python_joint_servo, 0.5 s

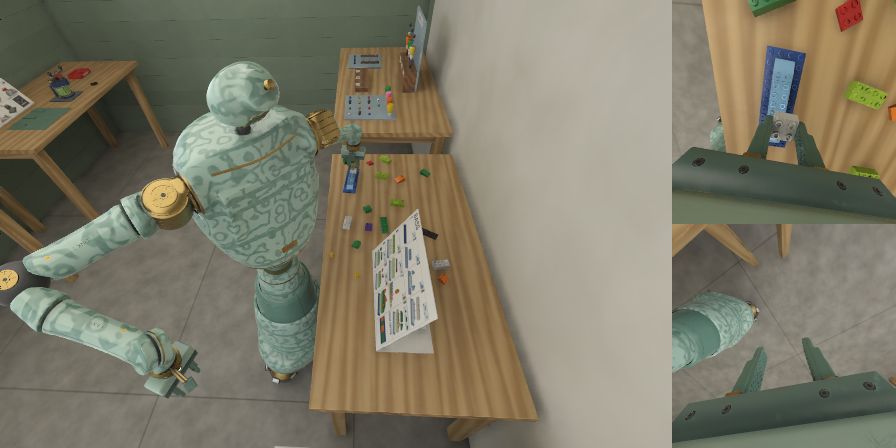R joints 67 93 -92 125 -128 79 164, 282 -432 223, 1 0 -100, 48 -88 1, 50. L joints -47 8 79 81 80 -94 71, -185 599 86, 1 3 -100, 80 59 2, 31. Torso joints 437. Base. Camera 733 -282 1087, -52 42 -74, 66 75 -3
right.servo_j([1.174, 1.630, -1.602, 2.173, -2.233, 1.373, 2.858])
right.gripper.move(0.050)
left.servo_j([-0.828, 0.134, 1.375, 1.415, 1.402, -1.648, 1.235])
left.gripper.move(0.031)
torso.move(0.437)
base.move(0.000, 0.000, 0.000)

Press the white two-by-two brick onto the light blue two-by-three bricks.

right.servo_j([1.174, 1.629, -1.601, 2.174, -2.234, 1.374, 2.859])
left.servo_j([-0.790, 0.148, 1.370, 1.299, 1.356, -1.576, 1.179])
left.gripper.move(0.000)
